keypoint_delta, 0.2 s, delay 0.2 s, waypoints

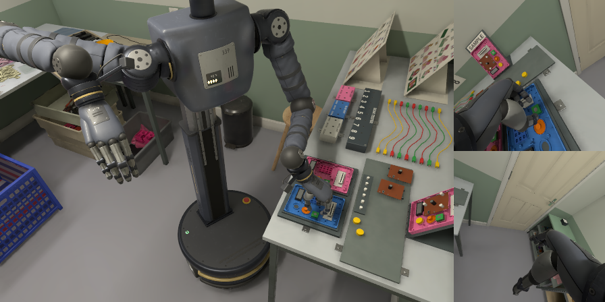R -267 475 504, 0 100 0, 51 0 -86, 96, tips 15 -12 123, 21 106 124, 4 106 125, -13 107 122, -28 104 102. L 237 888 636, 0 100 0, -89 0 46, 16, tips 15 -25 124, 15 -68 125, 6 -44 72, -10 -40 65, -22 -41 58. Base. Camera 1740, -5 68 73, 100 7 0

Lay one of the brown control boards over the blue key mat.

R500500500 L500490500504499499496499503t500501500i500500500m500500501r500500500l500500500 B500500500
